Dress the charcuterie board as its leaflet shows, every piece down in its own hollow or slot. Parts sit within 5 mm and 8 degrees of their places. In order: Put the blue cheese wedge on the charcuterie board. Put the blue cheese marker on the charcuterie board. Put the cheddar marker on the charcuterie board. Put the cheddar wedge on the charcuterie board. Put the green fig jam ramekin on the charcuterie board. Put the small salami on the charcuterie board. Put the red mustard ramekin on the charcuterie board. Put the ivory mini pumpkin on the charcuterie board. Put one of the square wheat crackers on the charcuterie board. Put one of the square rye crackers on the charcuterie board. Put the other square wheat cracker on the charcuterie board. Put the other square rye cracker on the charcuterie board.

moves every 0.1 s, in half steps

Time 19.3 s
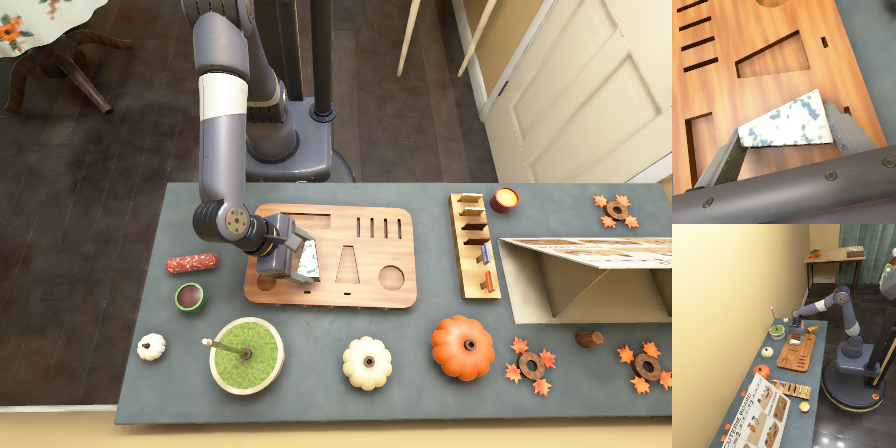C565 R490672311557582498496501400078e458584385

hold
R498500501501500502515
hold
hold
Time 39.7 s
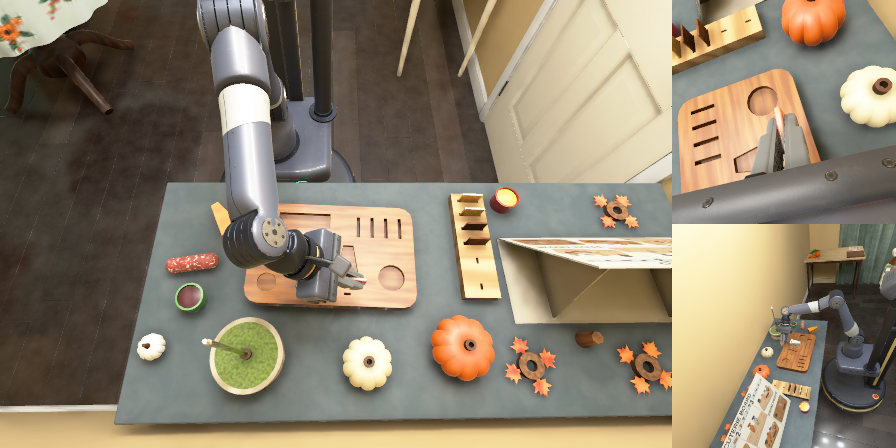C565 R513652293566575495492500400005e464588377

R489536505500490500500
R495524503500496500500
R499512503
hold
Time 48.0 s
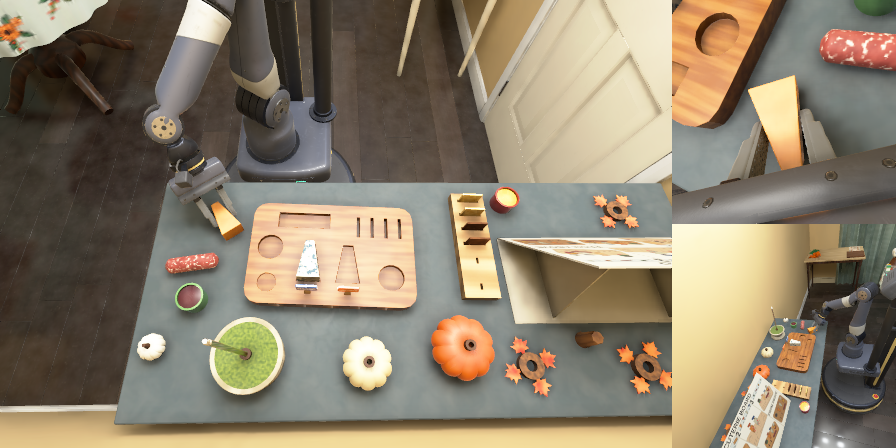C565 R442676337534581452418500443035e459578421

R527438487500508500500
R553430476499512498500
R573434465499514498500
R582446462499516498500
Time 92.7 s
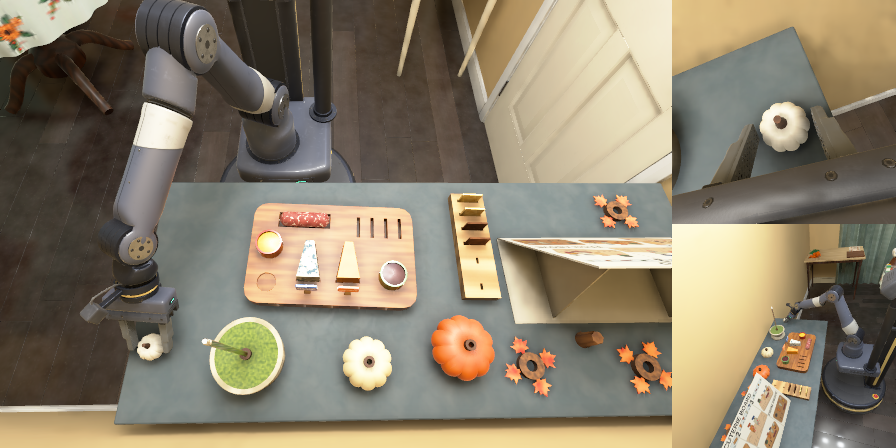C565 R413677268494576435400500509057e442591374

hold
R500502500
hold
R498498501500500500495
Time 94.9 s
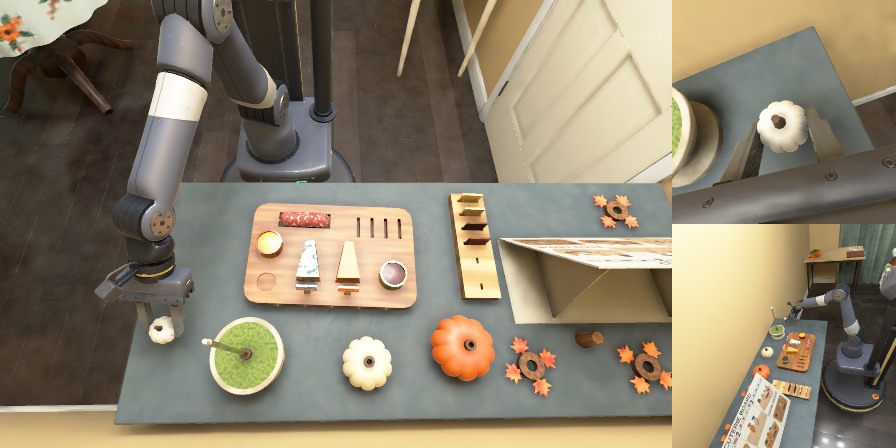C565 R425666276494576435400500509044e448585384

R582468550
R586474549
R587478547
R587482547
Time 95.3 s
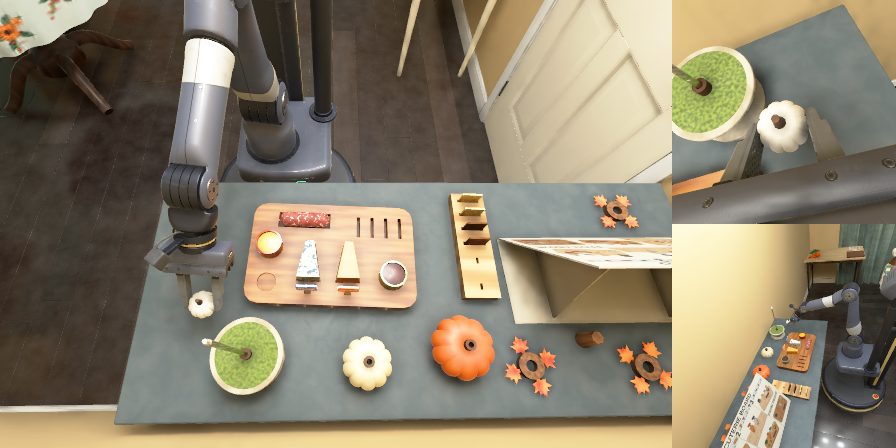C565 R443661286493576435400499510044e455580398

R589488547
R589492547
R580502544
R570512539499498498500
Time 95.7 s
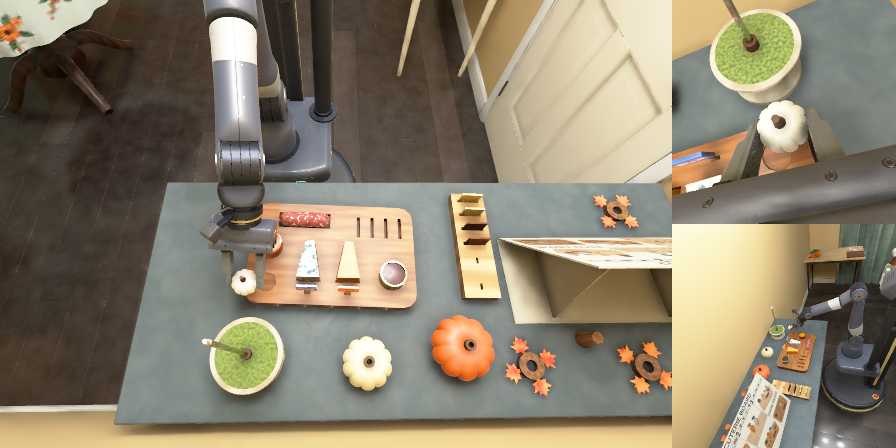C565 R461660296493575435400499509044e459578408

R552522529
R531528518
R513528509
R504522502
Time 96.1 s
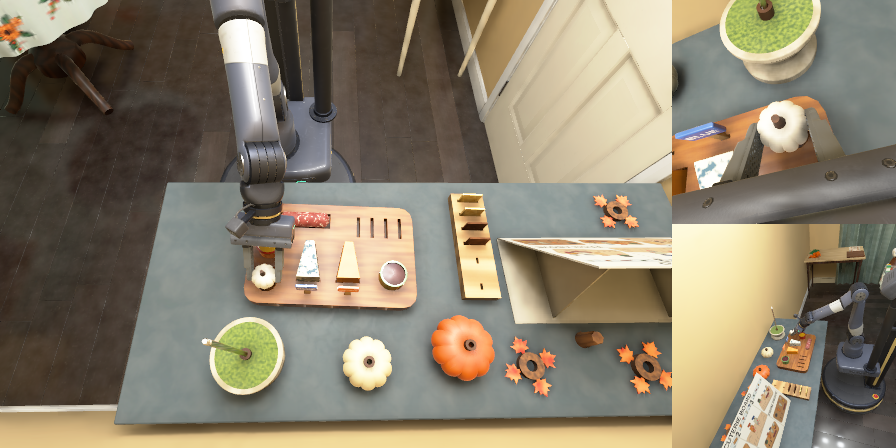C565 R467666299494575434400500509044e459578409

R500510500
R498504501
hold
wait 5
R497500499
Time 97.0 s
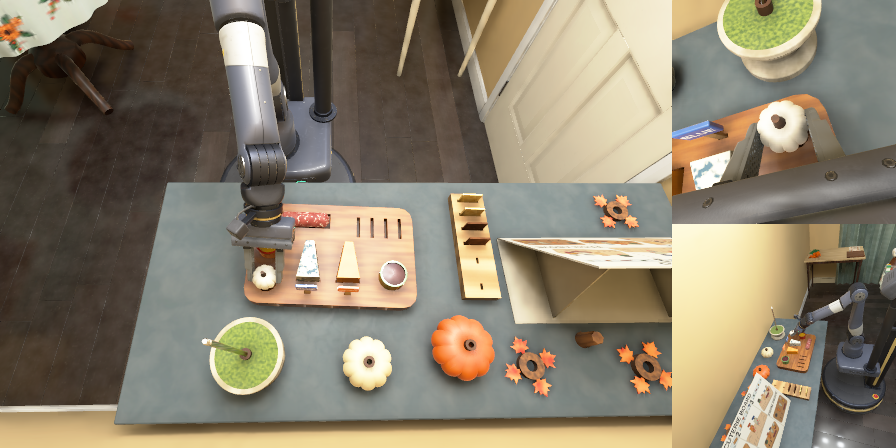C565 R467667299494575434400500509044e460578408

hold
hold
hold
R498504501
R497508502
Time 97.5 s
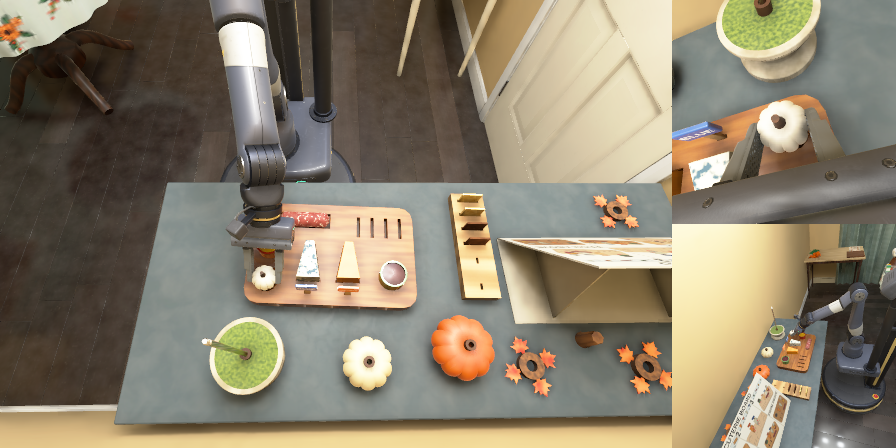C565 R467667299494575434400500509044e460578407

R497512502
R498512501
R498512501
R498512501
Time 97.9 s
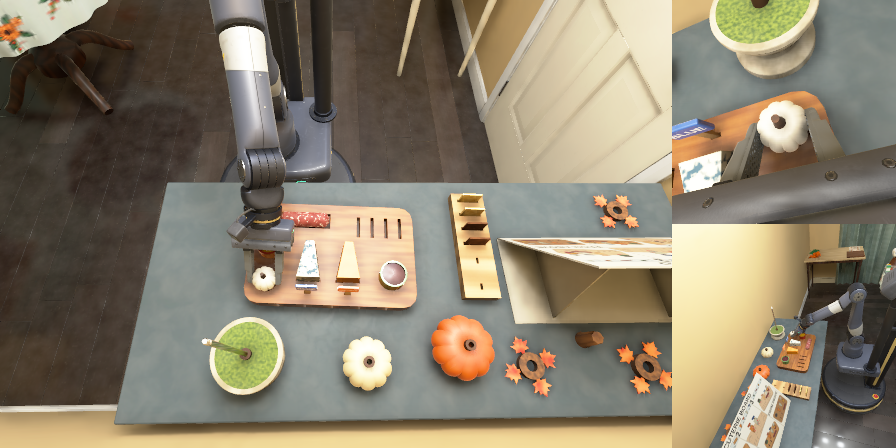C565 R467670299494575434400500509044e460579406

R500512500
R500512500
hold
hold
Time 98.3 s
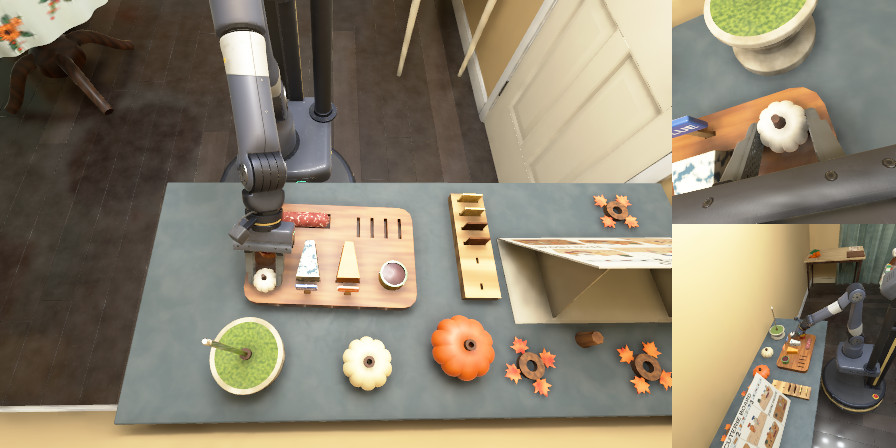C565 R467672299494575434400500509044e460579404

hold
R498500501502500499512
hold
hold
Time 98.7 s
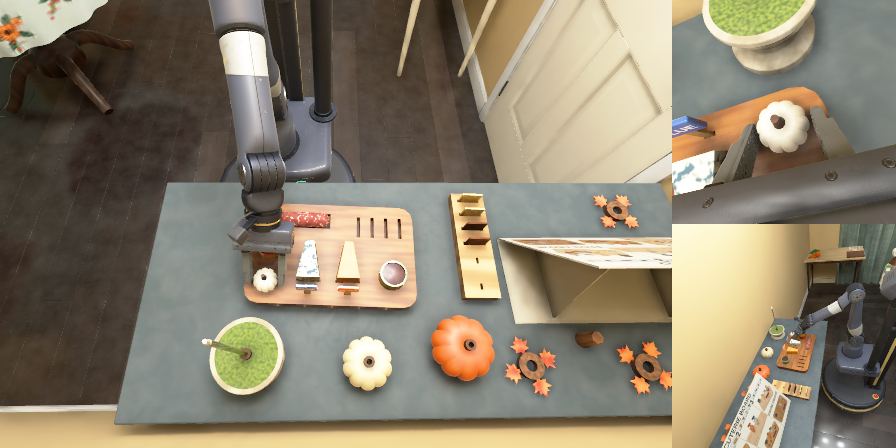C565 R467672299495576435400500509056e460579404

hold
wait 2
R500478500
R500456500
R502440503
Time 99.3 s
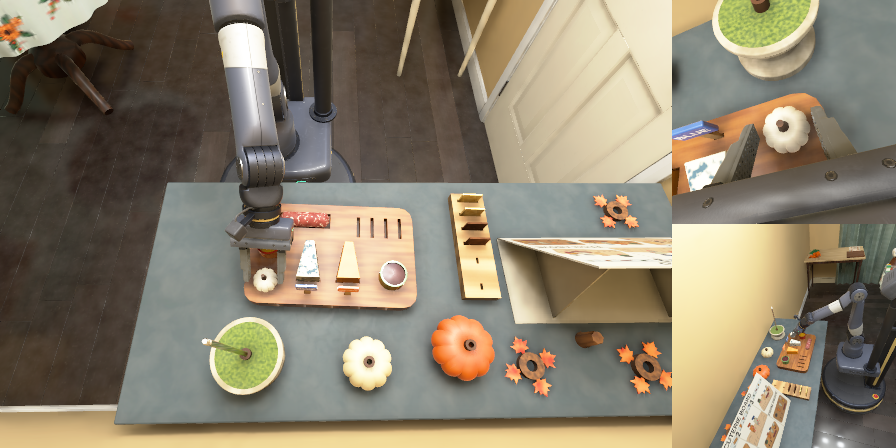C565 R467666299494576435400500509056e460579407

R509436506
R530442521
R555456538500500500506
R577468550500498500500
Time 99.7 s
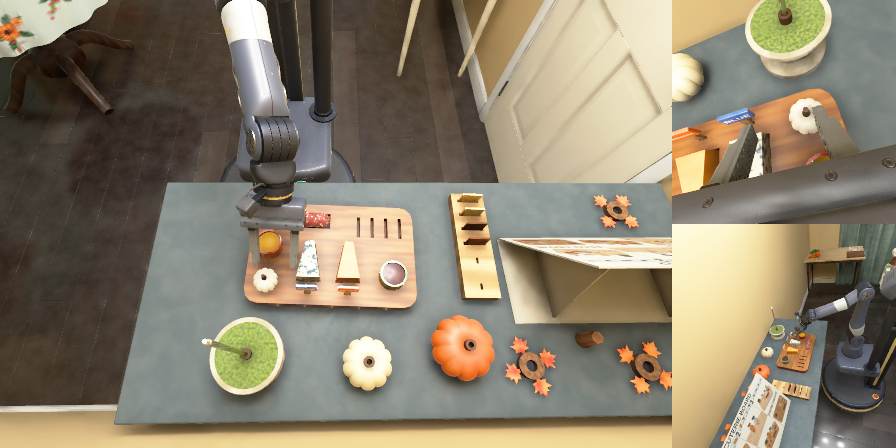C565 R475655305494576435400500509062e458578416

R589480557503498501500
R595488560504498500500
R597492559
R597496559502496499500
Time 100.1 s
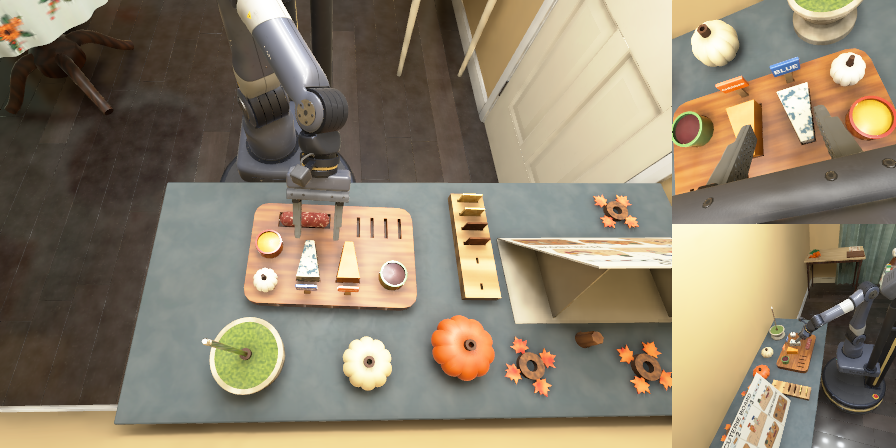C565 R496653318495577436400500507062e456578421

R598498556502496499500
R599500555503498498500
R600502553504498500500
R602504551
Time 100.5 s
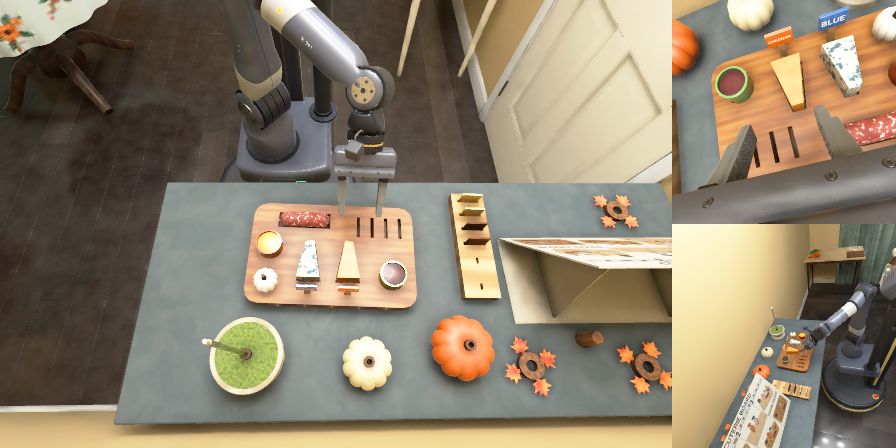C565 R517652329496578437400499506062e459578418

R602504549500498500500
R601506547499498498500
R600508545499498498500
R601510543
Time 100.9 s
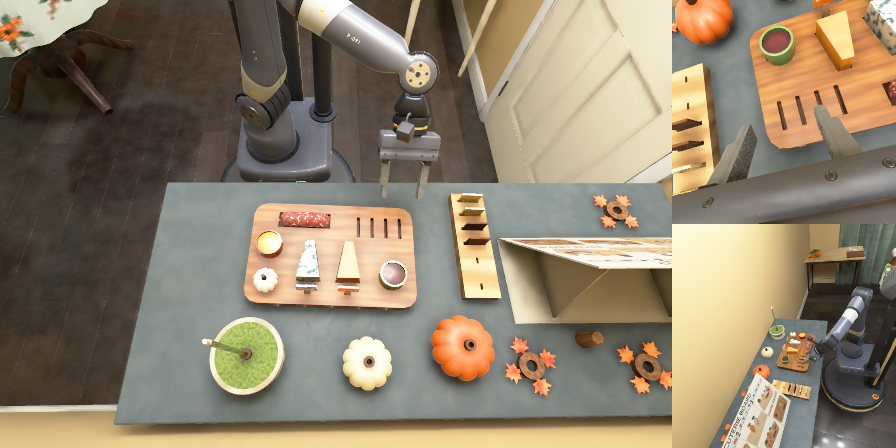C565 R539653339496577436400499505062e469579412

R603510543499498498500
R602512544497498499500
R601512543
R599514539
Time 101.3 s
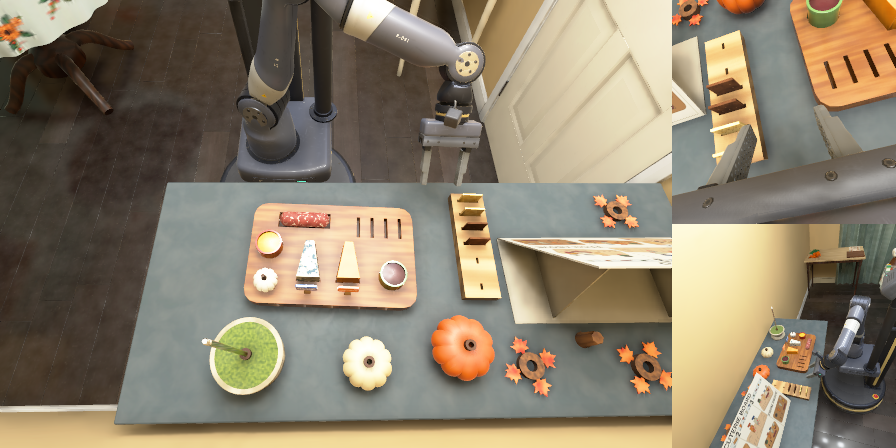C565 R561656348497576435400499504062e486583409

R595516537497498499500
R581516531
R568514525
R550510518
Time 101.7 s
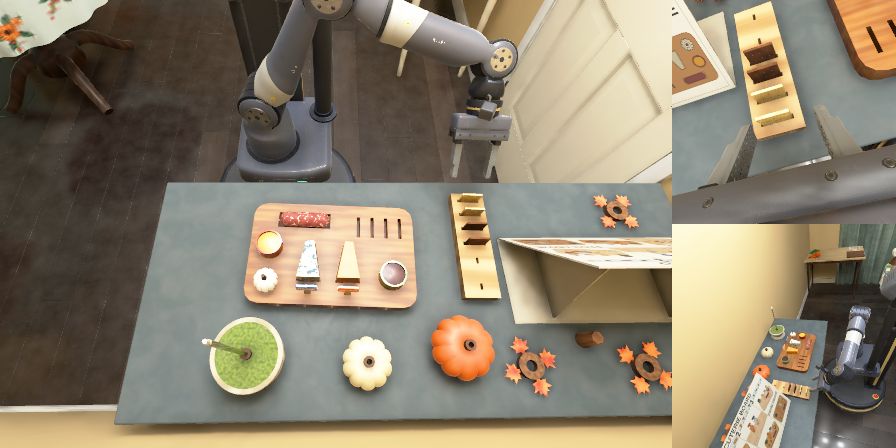C565 R578659354497575434400499504062e501589409

R533508510
R515504502
hold
R498498501
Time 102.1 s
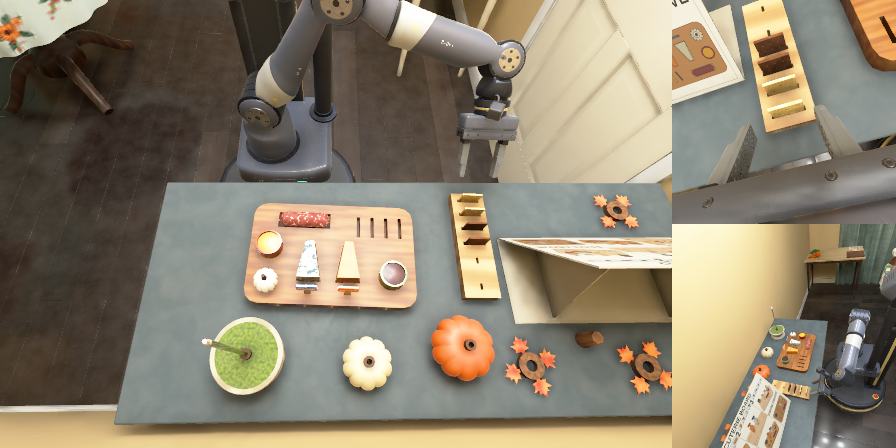C565 R582660355497575434400499504062e505591409

hold
hold
hold
R498508485
R496518472499500498497
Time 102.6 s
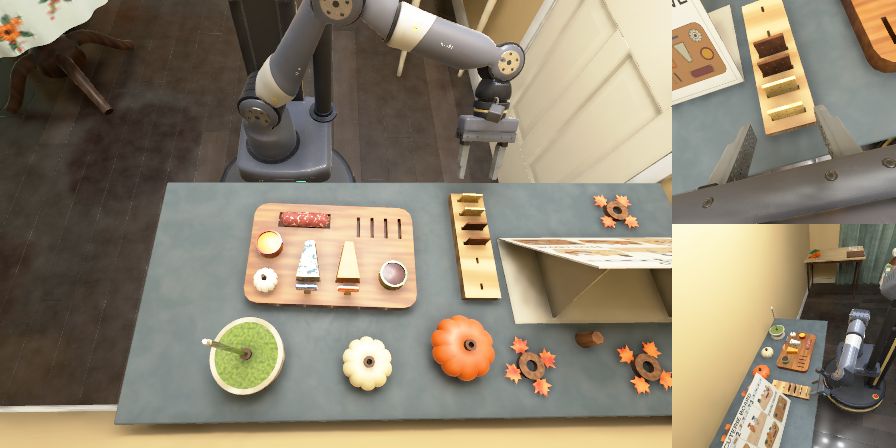C565 R582661353497575434400499504062e505592409

R496530464
R497534469502500499497
R498532478
R496526486500498500497
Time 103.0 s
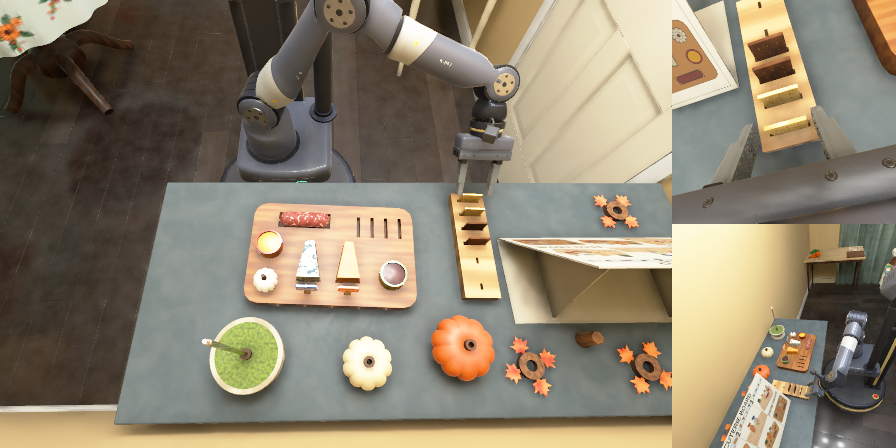C565 R581668347498576435400500504053e507593406

R497520492
R498514494
R498508497
hold
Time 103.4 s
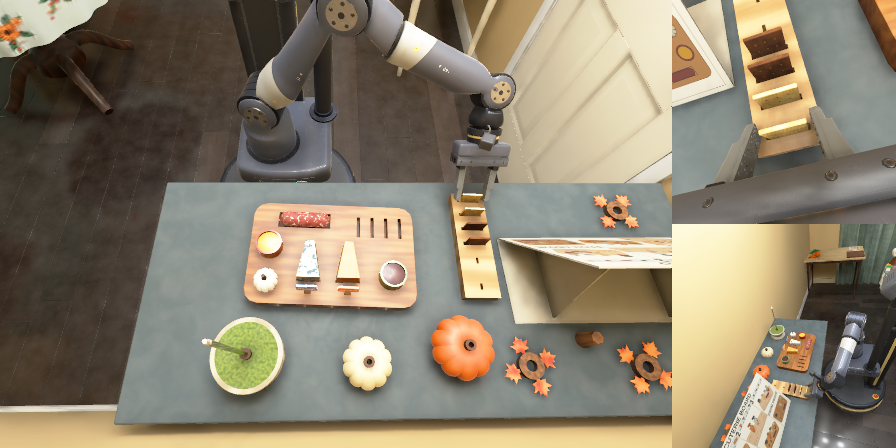C565 R581671346498575434400500503053e508594405

hold
R498498501499500498497
R498498501499500498496
R498498501500500500500
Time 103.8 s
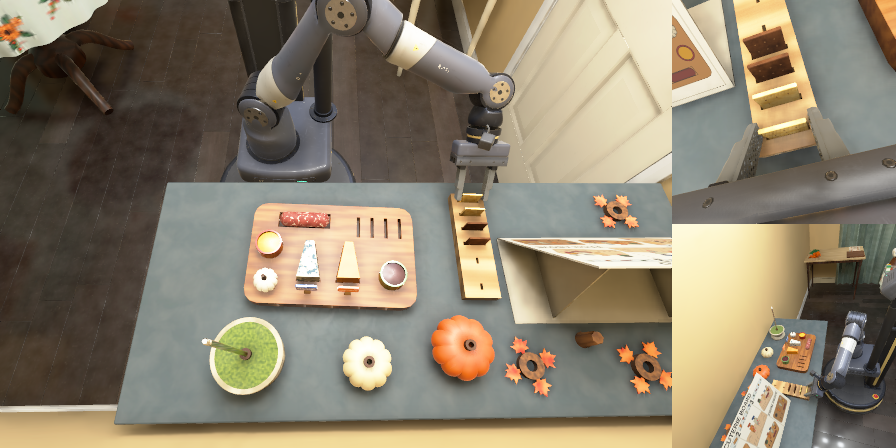C565 R581671346498575434400500503049e508594405

R500498500500500500497
hold
R498498501500500500497
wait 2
R499500498500500500496
R499500498500500500509
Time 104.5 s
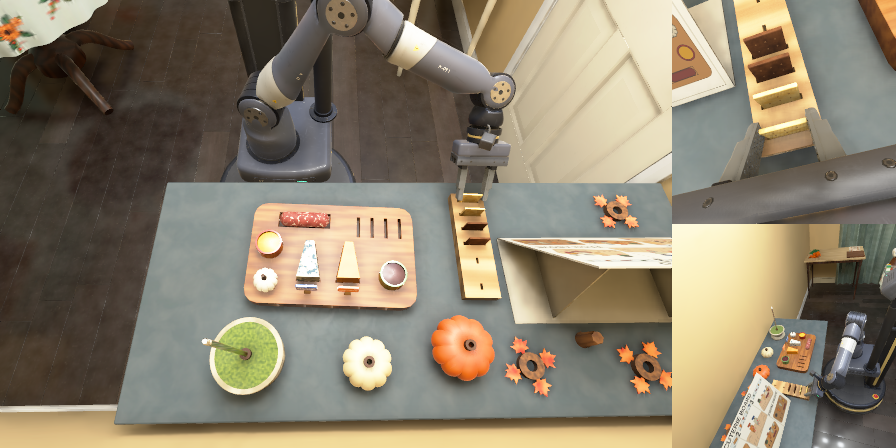C565 R581671346498575434400500503045e508594405

hold
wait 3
R498486501
R498474501
R497464499500496500500
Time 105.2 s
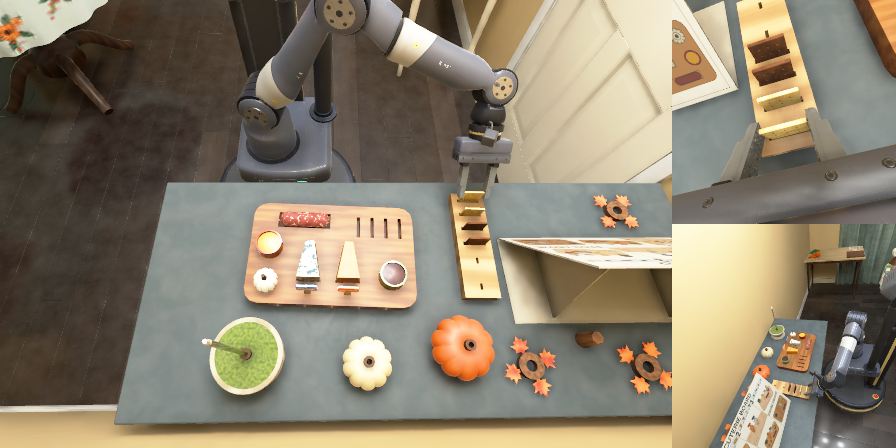C565 R581668346498575434400500502046e507593405

R496456498500490500500
R492444491500480500500
R484438486500470500500
R474438478500466500500
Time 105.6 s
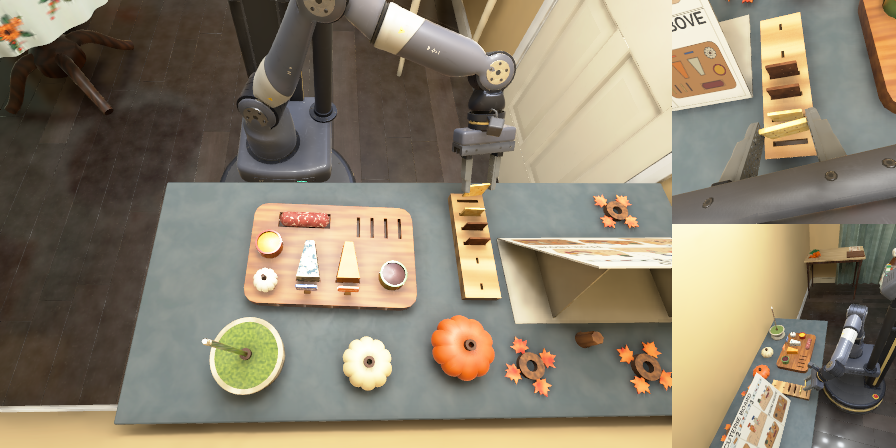C565 R579656344510575435401500485046e499588406

R468442475502464499500
R462452474500462500500
R459462474499462498500
R457470473499464498500
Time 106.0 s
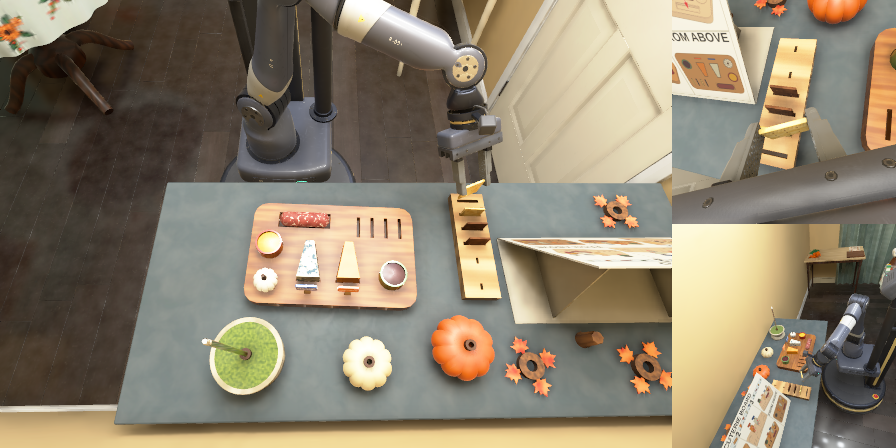C565 R571647338528575440409501458046e483582407

R458476475500464500500
R457484477501464502500
R458488479500464500500
R459492481500464500500
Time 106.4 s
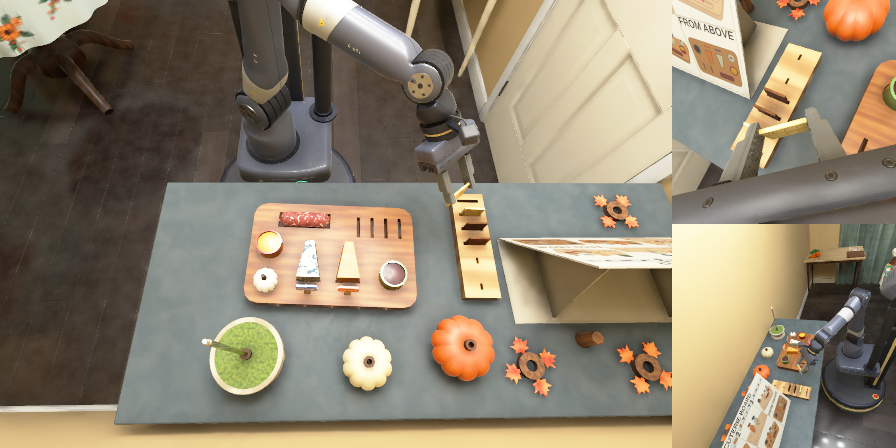C565 R562644334543575450424501435046e472579409

R460498485498466501500
R464502488498468501500
R464506488500468500500
R465508489500468500500
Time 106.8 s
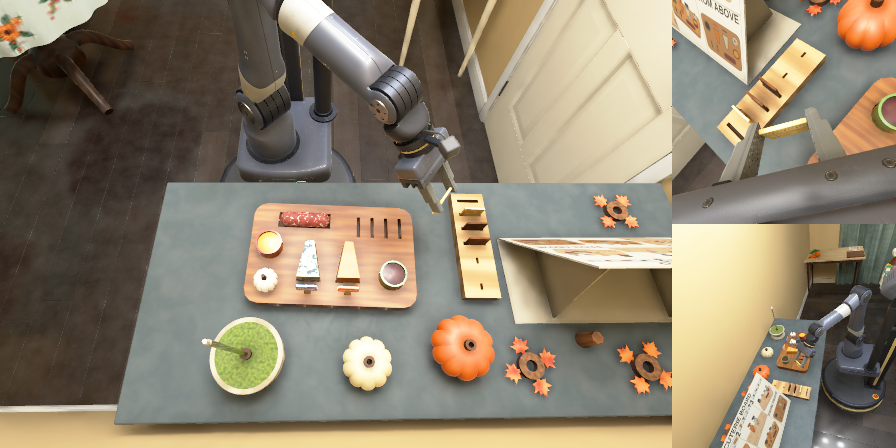C565 R555645331554575462442501419046e466579410

R463512490500468500500
R464518492499466503500
R462524493498464501500
R463528495500464500500
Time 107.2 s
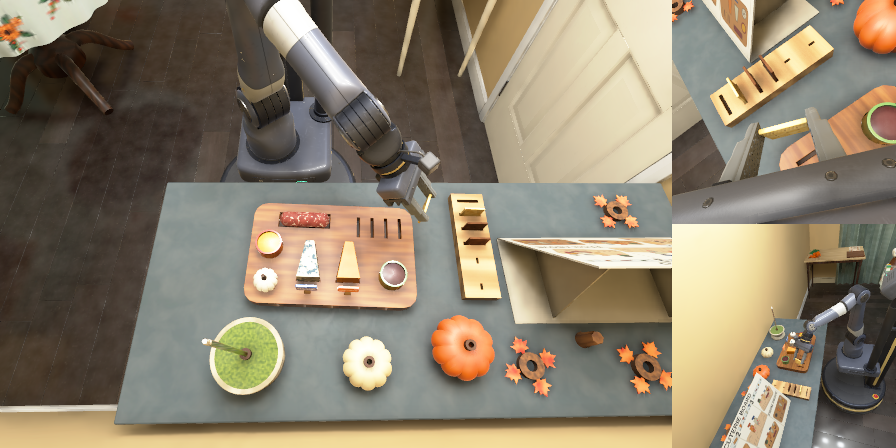C565 R547649330562575477464500407046e465579408

R465532497500464500500
R470538498500464500500
R476540499500468500500
R484536501500476500500
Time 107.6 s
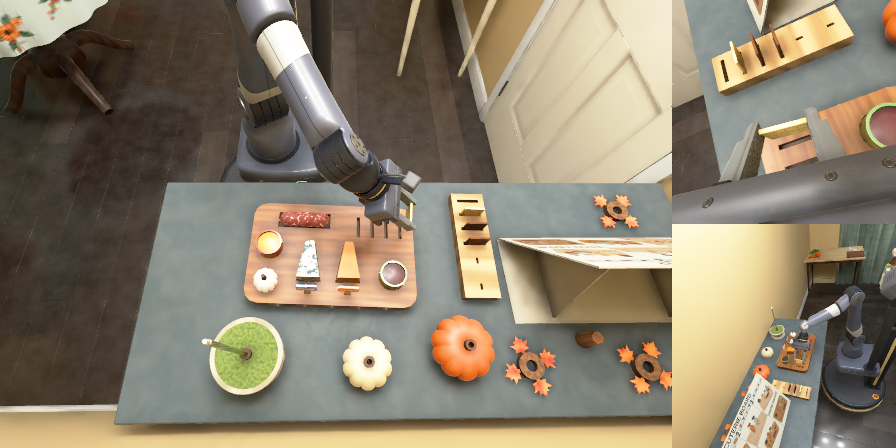C565 R542657329566575493488501401046e467580402

R489532502500482500500
R494528502500490500500
R497522502500496500500
R498512501
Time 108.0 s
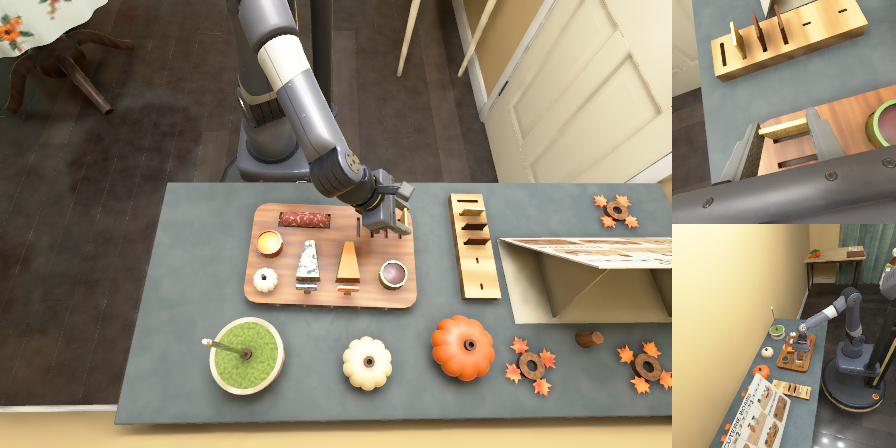C565 R541663330566575497495501400046e468581398

hold
hold
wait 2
R499502503
R498508504500498500500
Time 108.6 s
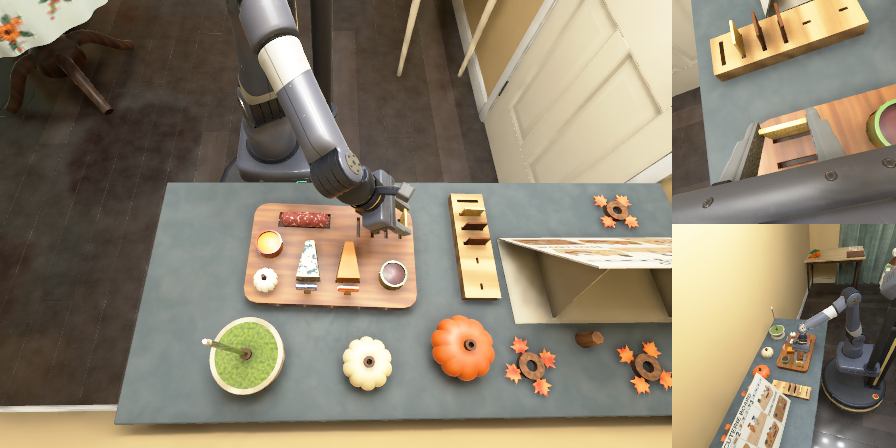C565 R541663330566575497495501400046e469581397

R497510502
R497510502
R498510501
R498510501
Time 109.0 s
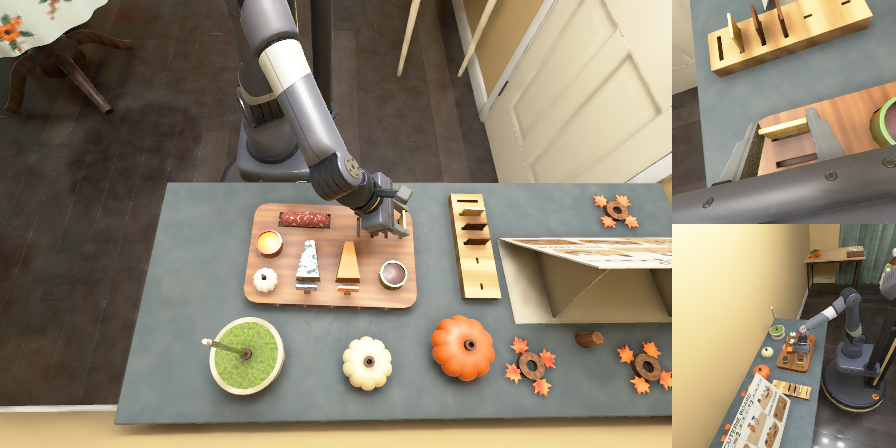C565 R541666330566575498496501400046e469581397

R498512501
R498514501
R498518501
R498518501
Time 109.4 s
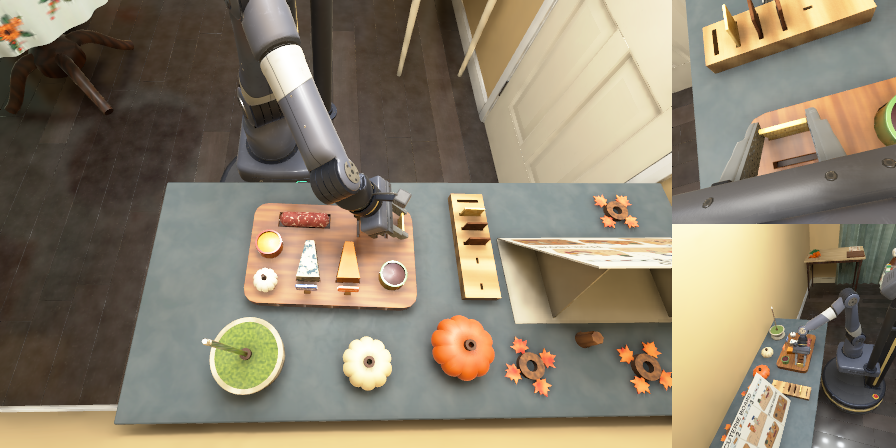C565 R541669330566575498496501400046e470582395

R498512501
hold
hold
R498498501500500500511
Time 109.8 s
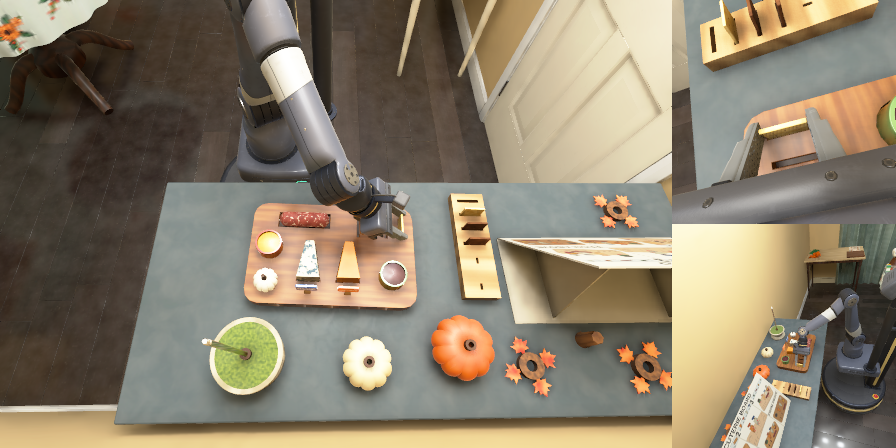C565 R541670330566575498496501400047e470582394

hold
hold
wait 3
R500480500
R500460500500504500500
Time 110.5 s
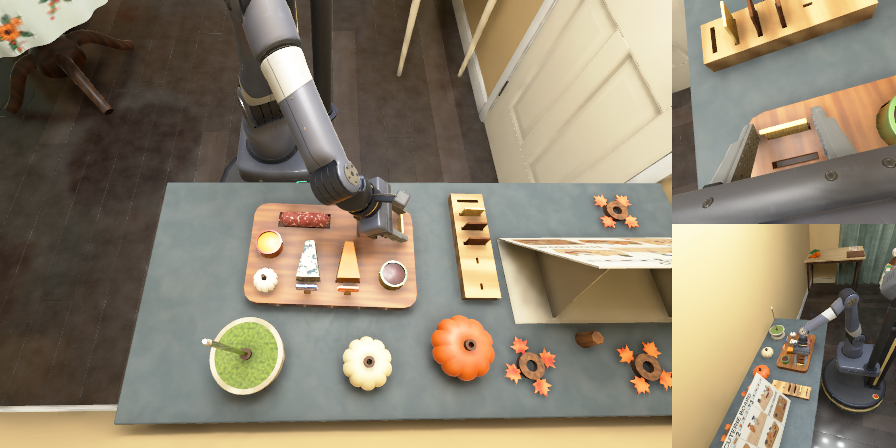C565 R541669330566575498496501400057e470582395

R504446502500516500500
R509444504500526500500
R516446506499532503500
R519454507499536503500
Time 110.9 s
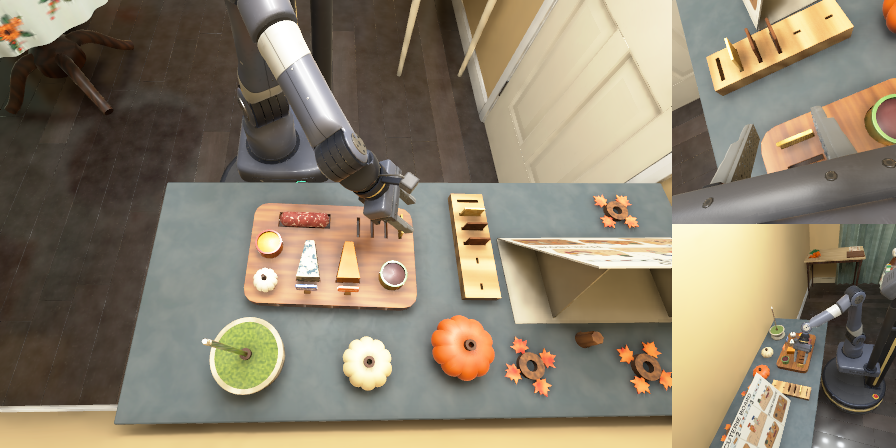C565 R543658331564576487479501402057e466579404

R518458510501536502500
R515464509501536502505
R518468505501536502500
R519474504500534500500
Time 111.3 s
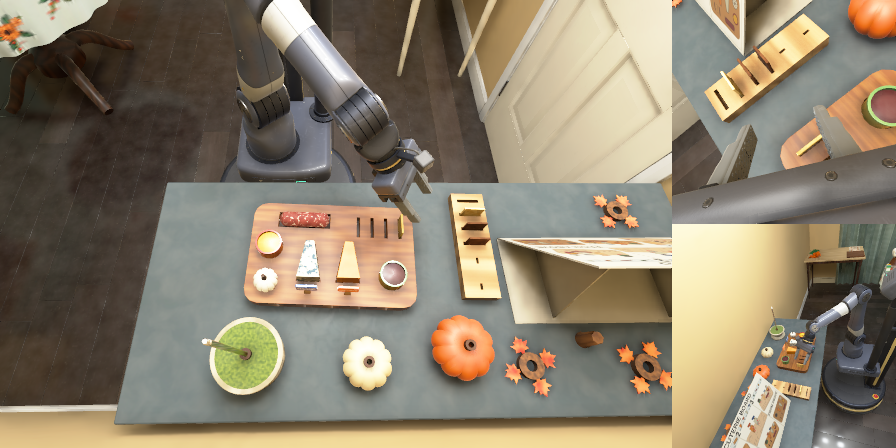C565 R547650332556577471453500412062e464578411

R522480505500534500500
R523488507501532502500
R528496506502532499500
R529500505502532499500
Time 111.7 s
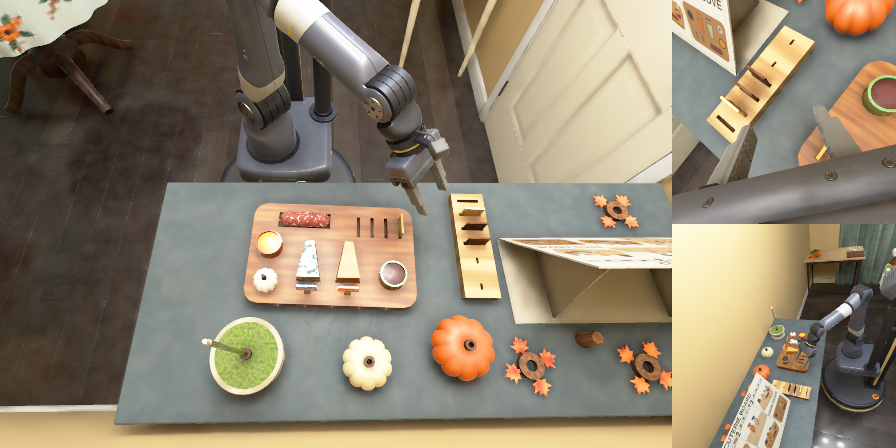C565 R552647333547578458433500425062e465578412

R534504505500534500500
R535508503500534500500
R538512507499534498500
R538514507499536498500
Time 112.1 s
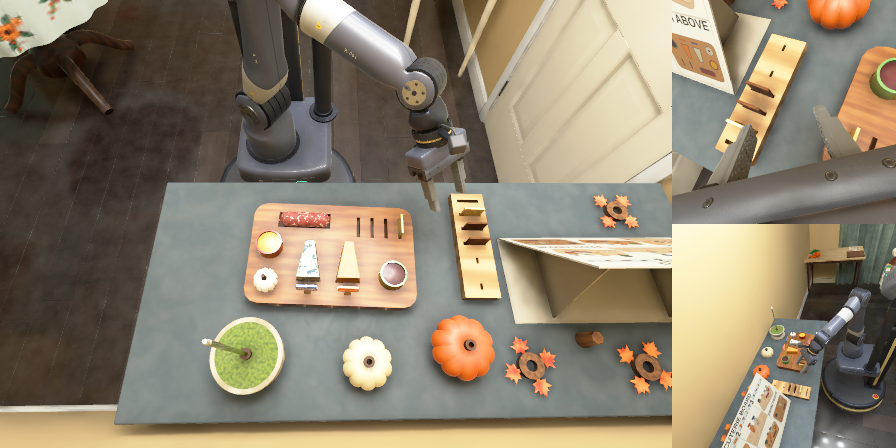C565 R560649334535578447417500445062e473580409

R540518507499536498500
R540520507499536498500
R541520509499536498500
R541522509497536499500
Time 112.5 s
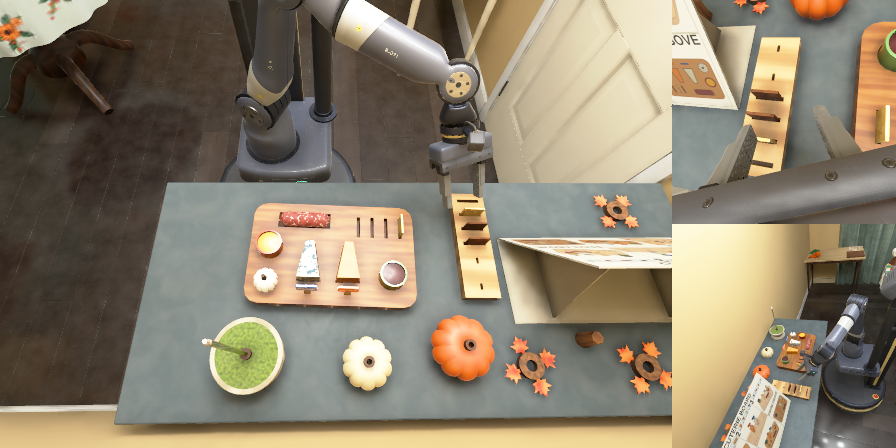C565 R569653335520577439405500469062e485583405

R541522509496534498500
R539522509496534498500
R533520507499530498500
R527518504500524500500
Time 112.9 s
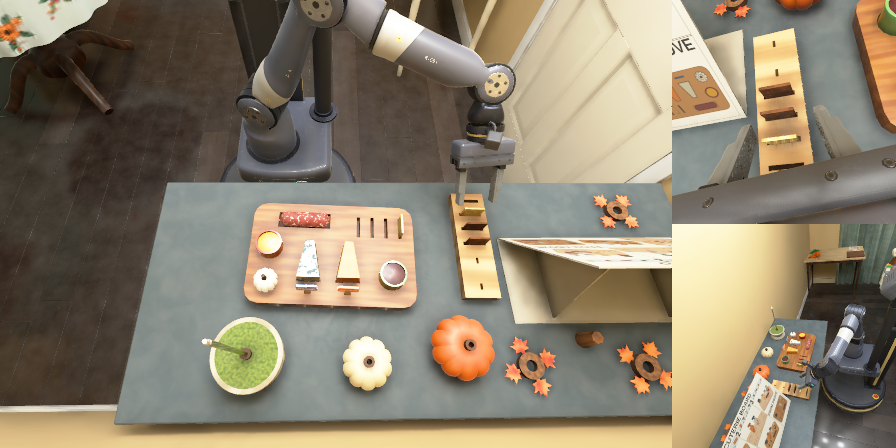C565 R578658337504575434400500494062e500590403

R517514504500516500500
R508510502500510500500
R502504499500506500500
hold
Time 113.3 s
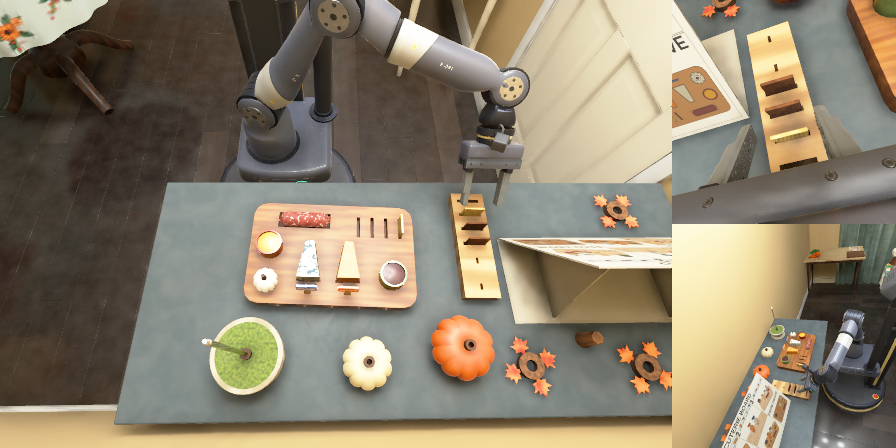C565 R580660337498575434400500503062e506593402

hold
hold
R500506486
R501516471500500500497
R499528465500498500496
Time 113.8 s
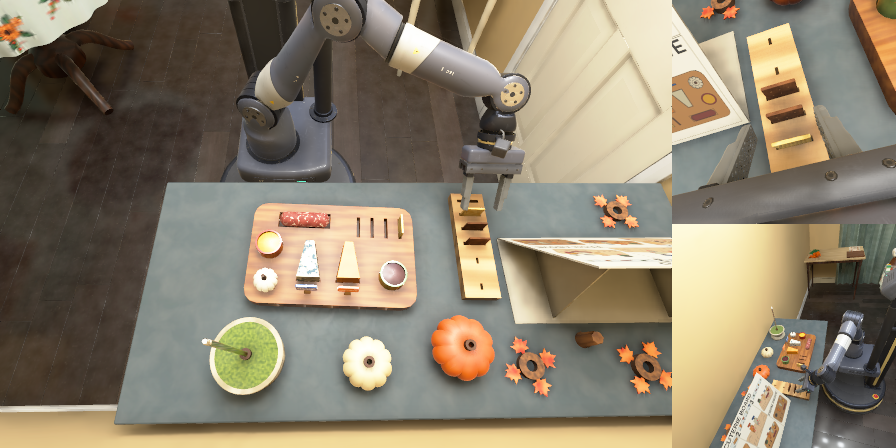C565 R581662334498575434400500503060e507594401

R498534468
R497532476500500500497
R498526485
R499518491499500498497
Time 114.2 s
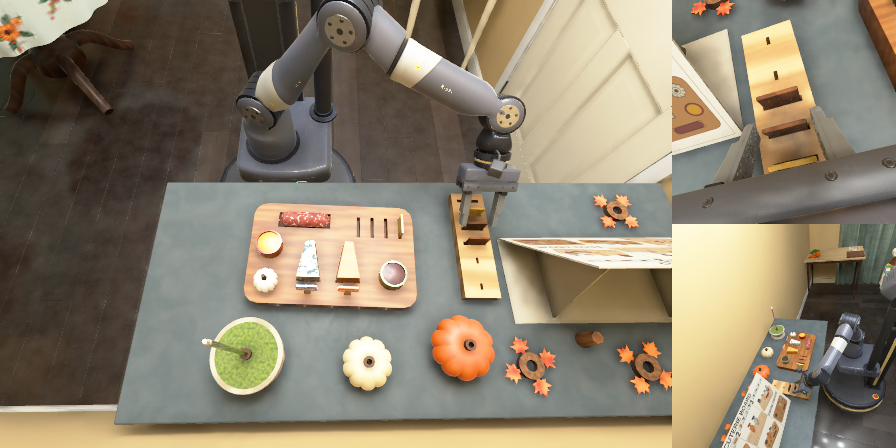C565 R581669329498576434400500503055e509596397

R498514494
R499508498
hold
hold
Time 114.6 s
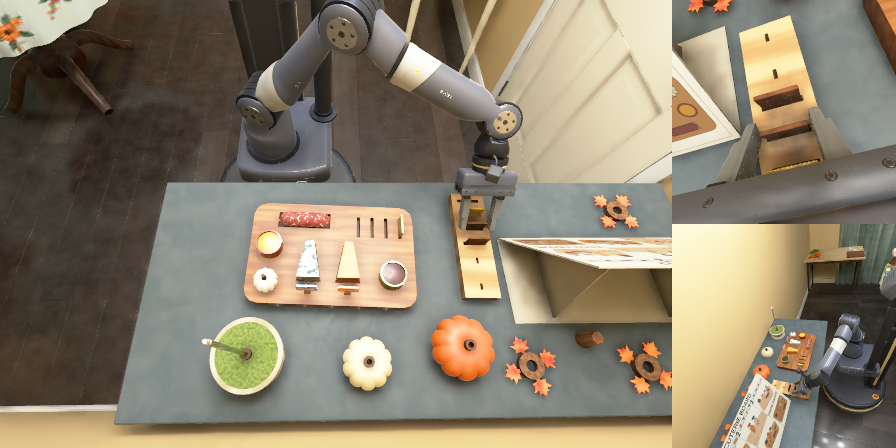C565 R581671328498575434400500503052e510597397

R498498501500500500497
R497498499500500500496
hold
R498498501500500500497
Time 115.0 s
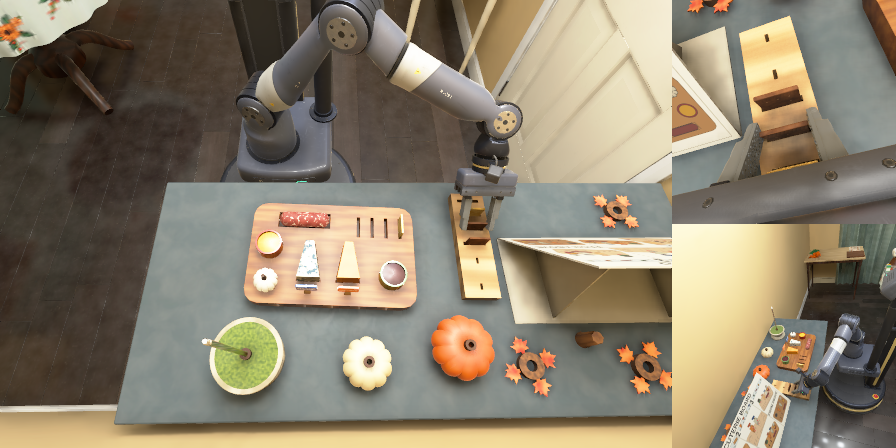C565 R581671328498575434400500503048e510597397

hold
hold
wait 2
R497488499
R497476499500498500500
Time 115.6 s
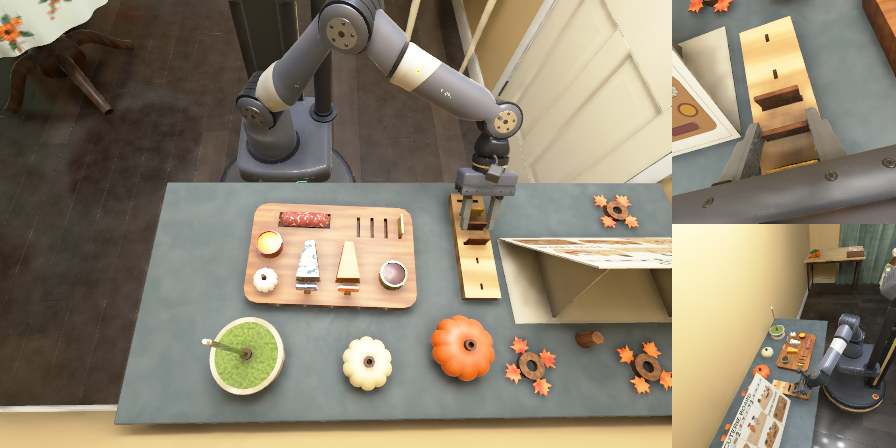C565 R581670328498575434400500503046e509597397

R498466501500496500500
R498460501500492500500
R494450499500482500500
R486444497500472500500
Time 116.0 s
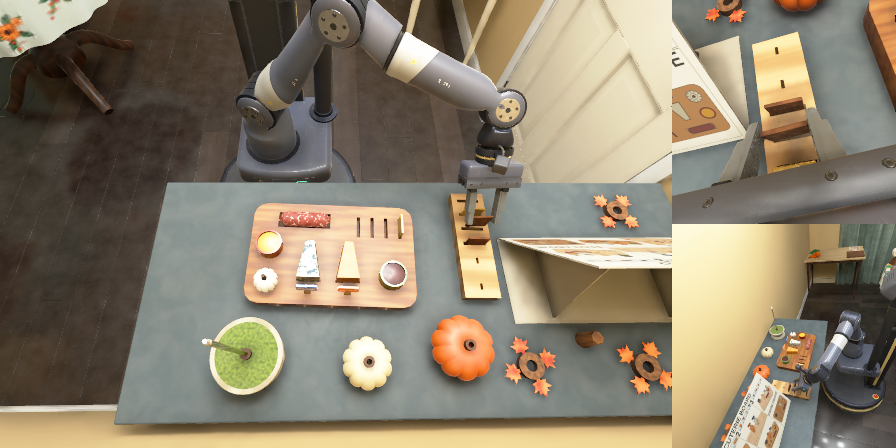C565 R580662328503575434400500495046e505594398

R479444497500466500500
R477448498500464500500
R472450497499464498500
R467454497502464499500
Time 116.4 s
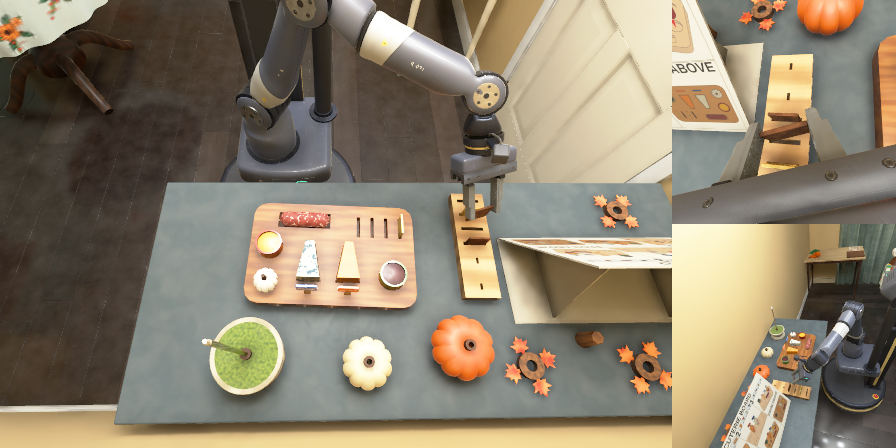C565 R576651327520575437405500469046e492586401

R463460498502464499500
R461466499500464500500
R460470500500464500500
R460472500500464500500
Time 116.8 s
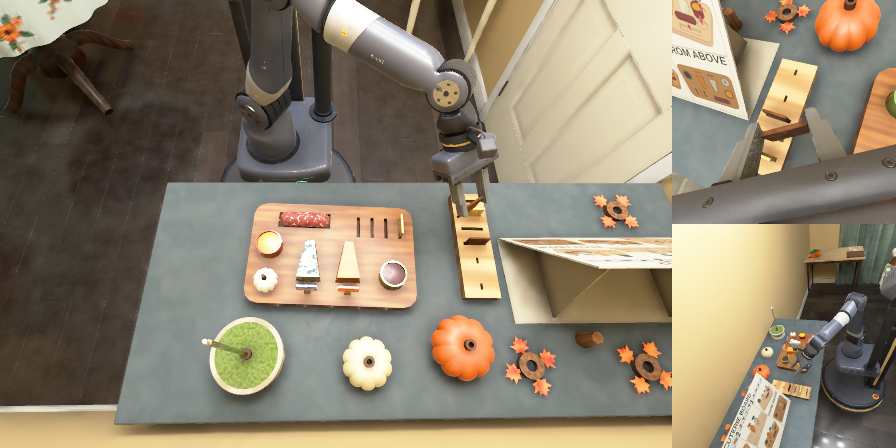C565 R568644327537575446417501444046e478581405

R457478499500464500500
R453484501500466500500
R451490501498466501500
R452496502498466501500
